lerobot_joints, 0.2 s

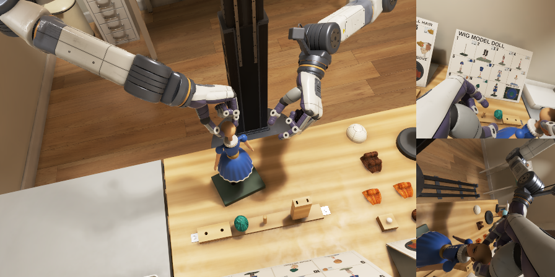R joints 76 63 -99 116 111 -41 -98, 438 -152 285, 41 24 -88, -54 84 -3, 16, tips 16 25 124, 15 66 125, 7 45 62, -10 43 56, -22 42 51. L joints 5 22 -45 119 -3 -48 92, 450 -40 254, 19 -78 -59, -97 -25 2, 17, tips 15 -24 124, 15 -69 125, 6 -44 74, -10 -40 66, -21 -39 60. Torso joints 866. Base. Camera 854 -178 861, -57 -3 -82, 16 97 -15
{"right_j1.pos": 75.8, "right_j2.pos": 63.1, "right_j3.pos": -98.9, "right_j4.pos": 115.7, "right_j5.pos": 110.9, "right_j6.pos": -41.2, "right_j7.pos": -98.4, "right_grip.pos": 17, "right_thumb_x.pos": 16.0, "right_thumb_y.pos": 24.7, "right_thumb_z.pos": 124.0, "right_index_x.pos": 15.3, "right_index_y.pos": 66.2, "right_index_z.pos": 125.2, "right_middle_x.pos": 6.8, "right_middle_y.pos": 45.2, "right_middle_z.pos": 62.4, "right_ring_x.pos": -10.0, "right_ring_y.pos": 43.2, "right_ring_z.pos": 55.6, "right_little_x.pos": -22.0, "right_little_y.pos": 42.2, "right_little_z.pos": 51.0, "left_j1.pos": 4.7, "left_j2.pos": 21.5, "left_j3.pos": -45.2, "left_j4.pos": 119.3, "left_j5.pos": -3.2, "left_j6.pos": -48.5, "left_j7.pos": 91.8, "left_grip.pos": 18, "left_thumb_x.pos": 15.4, "left_thumb_y.pos": -24.4, "left_thumb_z.pos": 124.1, "left_index_x.pos": 15.1, "left_index_y.pos": -69.3, "left_index_z.pos": 125.2, "left_middle_x.pos": 6.2, "left_middle_y.pos": -43.6, "left_middle_z.pos": 73.9, "left_ring_x.pos": -9.6, "left_ring_y.pos": -39.8, "left_ring_z.pos": 65.9, "left_little_x.pos": -21.2, "left_little_y.pos": -39.4, "left_little_z.pos": 59.7, "t1.pos": 866.2, "forward.pos": 0.0, "left.pos": 0.0, "turn_left.pos": 0.0}

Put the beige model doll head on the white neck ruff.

{"right_j1.pos": 75.0, "right_j2.pos": 62.8, "right_j3.pos": -99.0, "right_j4.pos": 115.2, "right_j5.pos": 110.6, "right_j6.pos": -40.7, "right_j7.pos": -99.1, "right_grip.pos": 1, "right_thumb_x.pos": 16.3, "right_thumb_y.pos": 36.0, "right_thumb_z.pos": 121.6, "right_index_x.pos": 16.8, "right_index_y.pos": 55.2, "right_index_z.pos": 122.2, "right_middle_x.pos": 6.8, "right_middle_y.pos": 45.2, "right_middle_z.pos": 62.4, "right_ring_x.pos": -10.1, "right_ring_y.pos": 43.4, "right_ring_z.pos": 55.4, "right_little_x.pos": -21.5, "right_little_y.pos": 41.8, "right_little_z.pos": 51.1, "left_j1.pos": 4.7, "left_j2.pos": 21.5, "left_j3.pos": -45.2, "left_j4.pos": 119.3, "left_j5.pos": -3.2, "left_j6.pos": -48.5, "left_j7.pos": 91.8, "left_grip.pos": 18, "left_thumb_x.pos": 15.2, "left_thumb_y.pos": -24.5, "left_thumb_z.pos": 124.1, "left_index_x.pos": 15.4, "left_index_y.pos": -69.7, "left_index_z.pos": 125.2, "left_middle_x.pos": 6.1, "left_middle_y.pos": -43.7, "left_middle_z.pos": 74.0, "left_ring_x.pos": -9.7, "left_ring_y.pos": -39.8, "left_ring_z.pos": 65.8, "left_little_x.pos": -20.8, "left_little_y.pos": -39.4, "left_little_z.pos": 59.1, "t1.pos": 866.2, "forward.pos": 0.0, "left.pos": -0.1, "turn_left.pos": 0.0}
